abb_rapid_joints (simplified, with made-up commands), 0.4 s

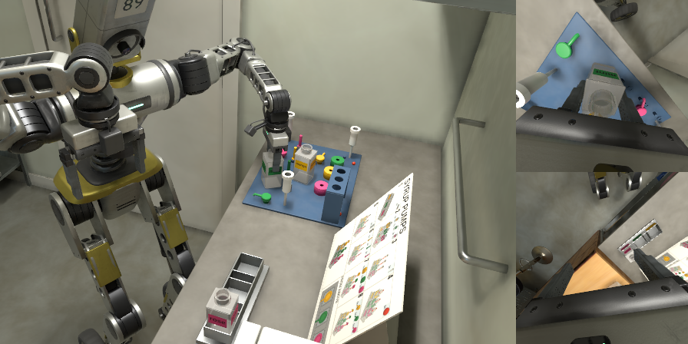R joints 144 41 -112 102 -48 98 -123, 364 -175 404, 0 0 -100, 0 100 0, 110. L joints 107 119 -120 138 -107 86 -96, 204 403 91, 0 0 -100, -88 47 0, 54. Torso joints 378. Base. Camera 1006 -431 920, -58 55 -60, 67 74 5
T_ROB_R: MoveAbsJ [144.1,41.0,-111.6,102.3,-48.5,98.1,-123.5], v10, fine, tool0;
T_ROB_R: g_MoveTo 110.0;
T_ROB_L: MoveAbsJ [107.0,119.0,-119.9,138.0,-106.7,86.2,-96.2], v10, fine, tool0;
T_ROB_L: g_MoveTo 54.3;
Set_torso [377.9];
Set_base [0.0,0.0,0.0];

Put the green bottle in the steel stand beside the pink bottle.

T_ROB_L: MoveAbsJ [108.0,117.4,-113.3,139.4,-100.9,91.5,-94.9], v80, fine, tool0;
T_ROB_L: g_MoveTo 49.5;
